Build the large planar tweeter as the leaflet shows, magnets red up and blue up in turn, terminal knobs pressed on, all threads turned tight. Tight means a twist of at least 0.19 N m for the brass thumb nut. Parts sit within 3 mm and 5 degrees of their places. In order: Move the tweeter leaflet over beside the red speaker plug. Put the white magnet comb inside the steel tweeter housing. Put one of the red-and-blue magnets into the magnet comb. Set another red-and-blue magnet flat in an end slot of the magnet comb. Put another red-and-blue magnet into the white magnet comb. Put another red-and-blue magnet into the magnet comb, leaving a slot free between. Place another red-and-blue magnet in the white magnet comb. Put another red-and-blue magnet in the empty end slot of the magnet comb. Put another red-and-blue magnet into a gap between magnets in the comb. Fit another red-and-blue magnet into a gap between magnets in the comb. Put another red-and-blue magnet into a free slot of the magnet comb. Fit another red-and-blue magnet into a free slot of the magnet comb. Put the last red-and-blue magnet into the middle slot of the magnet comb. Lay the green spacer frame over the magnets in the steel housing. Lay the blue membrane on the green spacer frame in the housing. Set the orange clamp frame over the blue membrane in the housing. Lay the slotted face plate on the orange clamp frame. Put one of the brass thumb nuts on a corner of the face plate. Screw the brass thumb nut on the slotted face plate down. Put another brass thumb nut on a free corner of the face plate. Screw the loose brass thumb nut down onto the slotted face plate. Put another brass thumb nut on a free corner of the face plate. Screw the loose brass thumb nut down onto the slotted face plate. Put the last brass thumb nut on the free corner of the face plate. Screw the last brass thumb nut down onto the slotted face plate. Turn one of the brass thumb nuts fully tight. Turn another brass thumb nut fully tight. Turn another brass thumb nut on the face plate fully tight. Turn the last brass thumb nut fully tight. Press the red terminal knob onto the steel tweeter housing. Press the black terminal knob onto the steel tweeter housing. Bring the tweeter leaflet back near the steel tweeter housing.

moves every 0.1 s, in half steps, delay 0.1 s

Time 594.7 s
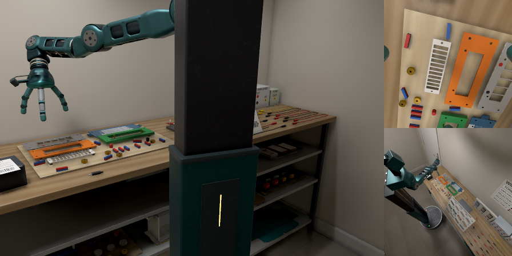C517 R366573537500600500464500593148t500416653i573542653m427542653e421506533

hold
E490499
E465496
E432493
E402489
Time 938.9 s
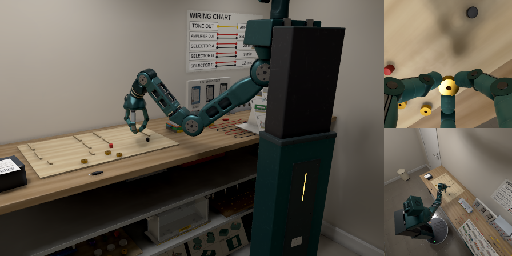C517 R446603590500600500581500442019t500483652i516509651m484509651e508588567

Ri486498494m514496494 B514499421
Ri486498494m514496493 B513499424
Ri486498494m514496493 B513499427
Ri486498494m514496493 B512499432
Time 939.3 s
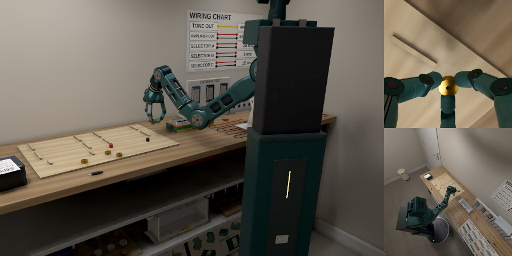C517 R463603625500600500565500424019t500483652i516509651m485509651e518588588

Ri486498494m513496494 B511499437
Ri486498494m513496494 B510499444
Ri486498494m513496494 B509499451
R498500498i486498494m513496494 B507499459
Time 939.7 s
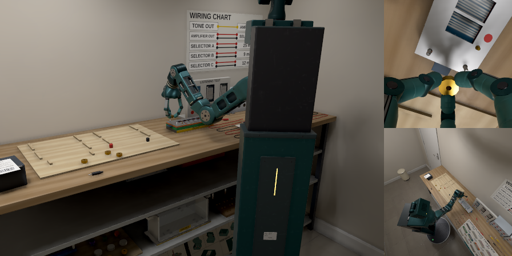C517 R482603649500600500550500414019t500483652i516509651m485509651e529588602

Ri486498494m514496494 B505499467
R498498496i486498494m514496494 B504499476
Ri486498494m514496494 B503499485
R498498498i486498494m514496494 B501499493
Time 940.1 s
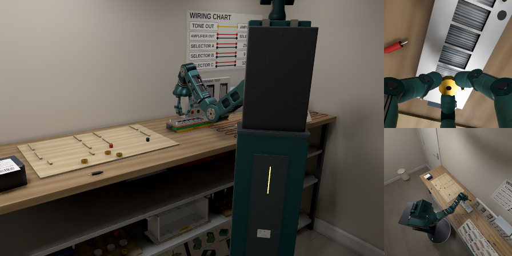C517 R492602659500600500542500409019t500483652i516509651m484509651e534588607

Ri486498494m514496493 B500499488
Ri486498494m514496493 B500499473
R502500502i486498494m514496493 B500499455
R505500503i486498494m514496494 B500499443
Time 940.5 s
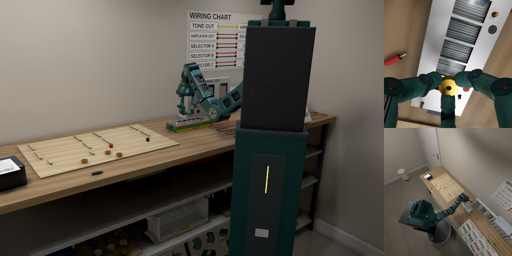C517 R499602663501600500537500407019t500483652i516509651m485509651e539588610

Ri486498494m514496494 B500499438
R502500500i486498494m514496494 B500499442
Ri486498494m514496494 B499499452
Ri486498494m514496493 B499499468
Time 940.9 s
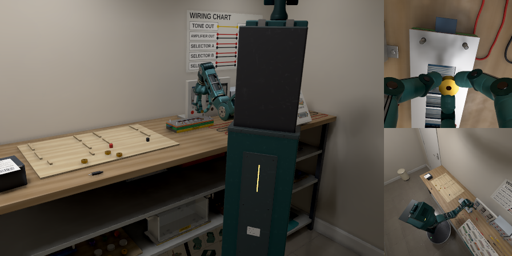C517 R520603674500600500522500402019t500483652i516509651m484509651e549588614

Ri486498494m514496493 B500499486
R497500497i486498494m514496493
R497500499i486498494m514496494
Ri486498494m514497494
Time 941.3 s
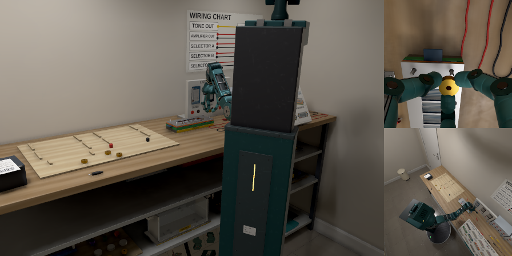C517 R528603677500600500516500401019t500483652i516509651m485509651e554588615

Ri486498494m514497494
Ri486498494m514496494
Ri486498494m514496494
Ri486498494m514496493
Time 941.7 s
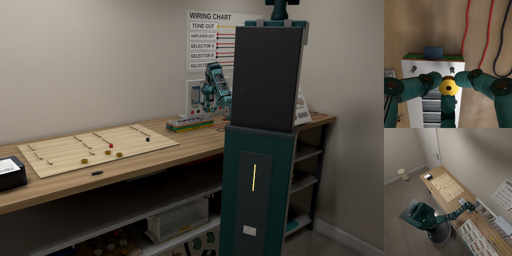C517 R528602677500600500516500401019t500483652i516509651m484509651e553588615

Ri486498494m514496493
Ri486498494m514496493
R499500503i486498494m514497494 B500500500
R487498522i486498494m514497494
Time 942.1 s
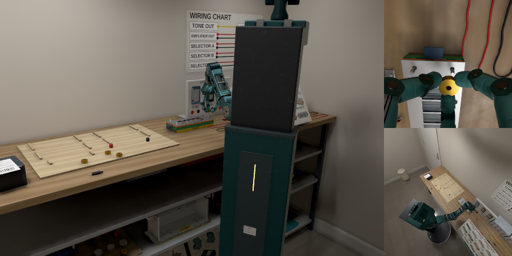C517 R528603677500600500516500401019t500483652i516509651m485509651e553588615

R475498545t500508496i486498494m514497494
R471498550i486498494m514497494
R475500545i486498494m514497494
R484500526i486498494m514497493
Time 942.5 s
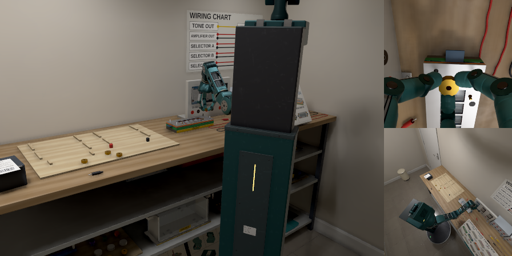C517 R523602686501600499516499401019t500483651i516509651m485509651e551582619

Ri486498494m514497493
Ri486498494m514497493
R502498499i486498494m514497494
R500500500501498502500i486498494m514497494
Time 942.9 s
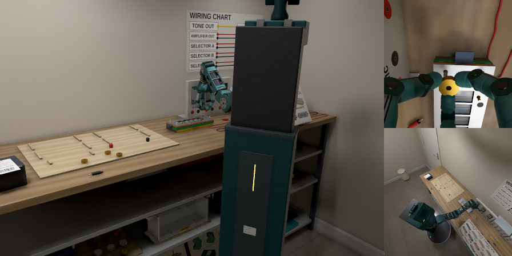C517 R522602688500600500516500401019t500483651i516509651m485509651e550580621

R500500500i486498494m514497494
R498504501i486498494m514497494
R492512501i486498494m514497494
R490520502i486498494m514497494
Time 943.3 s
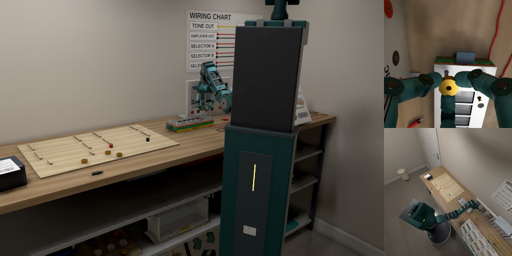C517 R521604688500600500517500401019t500483651i516509651m485509651e550580621

R494522500i486498494m514497494
R500516500i486498494m514497494
Ri486498494m514497494
Ri486498494m514497494
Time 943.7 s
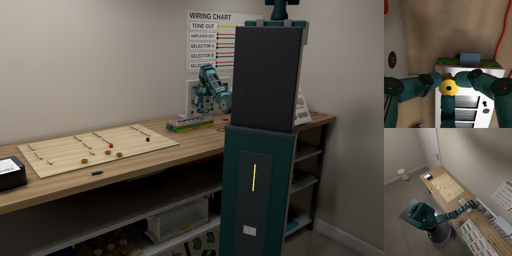C517 R520607688500600500517500401019t500483651i516509651m484509651e550581620

Ri486498494m514497494
Ri486498494m514497494
R500502500i486498494m514497494
R500506500i486498494m514497494
R500510500i486498494m514497494
R499512498i486498494m514497494
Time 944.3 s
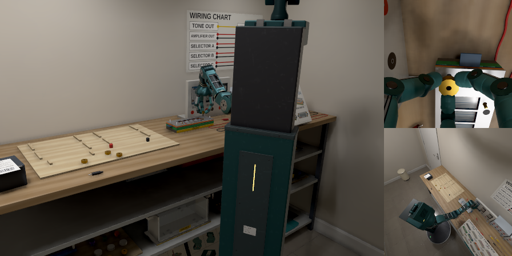C517 R520608688500600500517500401019t500483651i516509651m484509651e551582619

R499512498500502500500i486498494m514497494
R500512500i486498494m514497494
R500508500i486498494m514497494
Ri486498494m514497494
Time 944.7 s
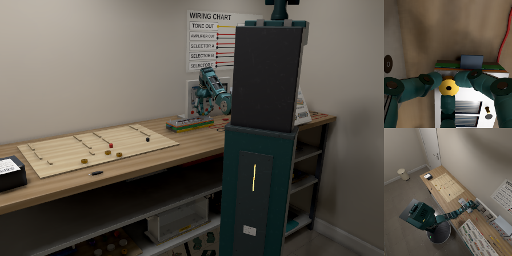C517 R520610688500600500516500401019t500483651i516509651m484509651e551583619

Rt500507497i486498494m514497494
Ri486498494m514497494
Rt500508496i485497493m515496493
R500502500500532500500t500517491i475492486m524491486
R499504498500576500500t500526484i465485474m534485475
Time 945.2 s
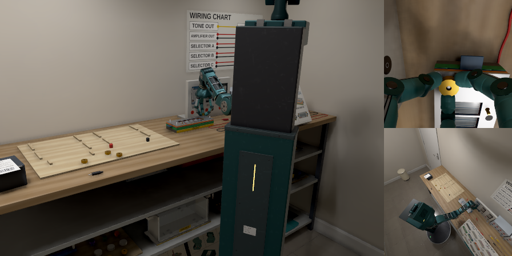C517 R520610688499600500507500400018t500483651i515509651m485509651e550582619

R499504498500600500500t500527483i465485473m535484473
R497504499500606500500t500524485i469485477m532484476
R496504500499606498500t500511495i484494492m517493492
R496502500499604498500t500499500i500500501m500500501
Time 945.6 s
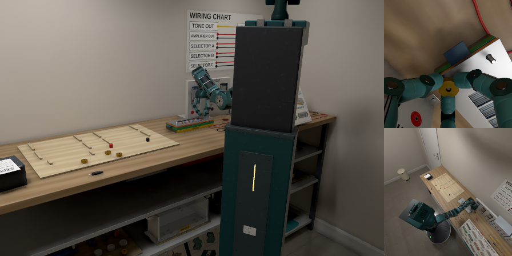C517 R520611688499600500435500424017t500484650i514508650m484509651e543573621

R496500500499542498500t500498500i501501500m499500500
R496496501499454498500t500498500i501501500m499501500
R498496501500402500500t500499500i501501499m498501499
R502496499500388500500t500497501i502501501m499501501
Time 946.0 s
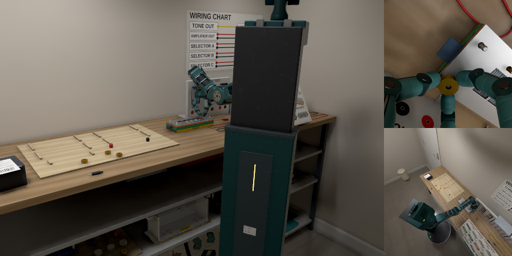C517 R520610688500600500447500415023t500481651i518510652m483510651e544575620

R504498499500386500500t500499500i499499500m500500501
R502498499500390500500t500513494i483490491m517490491
R501502502501454502500t500525486i469482478m530482478
R501502502501546502500t500529482i465480471m534480471
